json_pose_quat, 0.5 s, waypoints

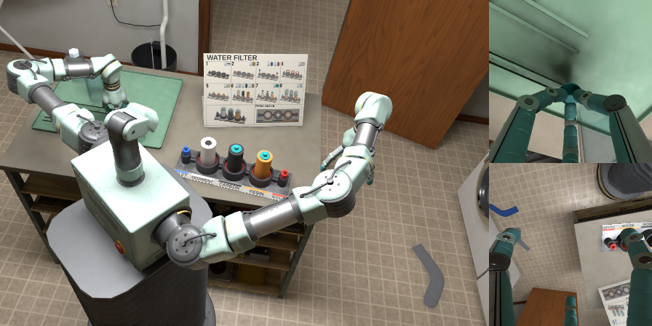R 599 -283 321, 0 0 -100, 0 100 0, 142, tips 0 -82 147, 71 41 147, -71 41 147. L 276 545 69, 0 0 -100, 99 13 0, 10, tips 0 13 146, 12 -7 146, -11 -6 146. Base. Camera -267 -609 1321, 48 41 -78, 73 -68 9
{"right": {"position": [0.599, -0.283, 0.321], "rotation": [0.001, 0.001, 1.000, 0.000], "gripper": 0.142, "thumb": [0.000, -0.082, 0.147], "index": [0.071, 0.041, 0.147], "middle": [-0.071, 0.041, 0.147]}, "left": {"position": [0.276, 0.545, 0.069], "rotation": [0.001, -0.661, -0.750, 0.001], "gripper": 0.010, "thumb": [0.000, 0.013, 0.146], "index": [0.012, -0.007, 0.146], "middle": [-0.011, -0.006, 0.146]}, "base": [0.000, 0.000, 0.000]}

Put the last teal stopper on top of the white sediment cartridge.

{"left": {"position": [0.291, 0.506, 0.194], "rotation": [0.001, -0.661, -0.751, 0.001], "gripper": 0.000, "thumb": [0.000, 0.006, 0.142], "index": [0.002, -0.001, 0.140], "middle": [0.000, 0.000, 0.140]}}
